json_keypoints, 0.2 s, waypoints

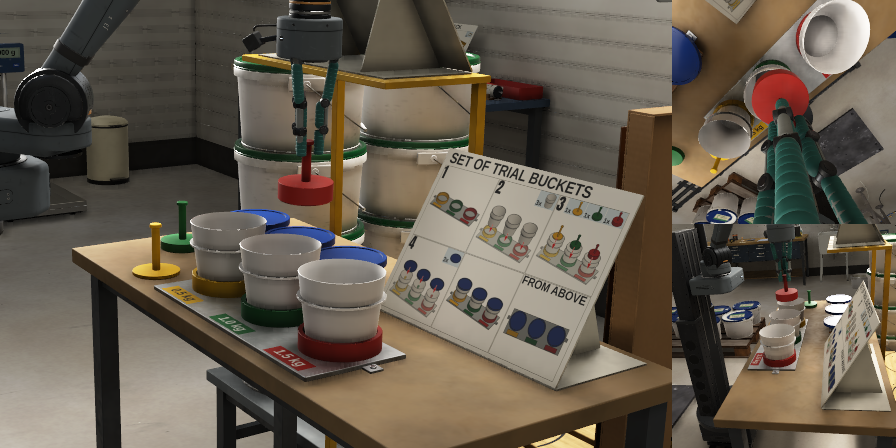R 482 -314 293, 0 1 -100, 0 -100 -1, 20. Base. Camera -443 -1768 606, 54 80 -25, 83 -56 2
{"arm": {"points": [482.9, -314.7, 413.3, 482.4, -293.3, 293.5, 482.5, -333.7, 293.1]}, "base": [0.0, 0.0, 0.000]}

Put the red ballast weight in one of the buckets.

{"arm": {"points": [473.6, -366.8, 414.2, 474.1, -356.8, 294.2, 474.1, -376.8, 294.2]}}
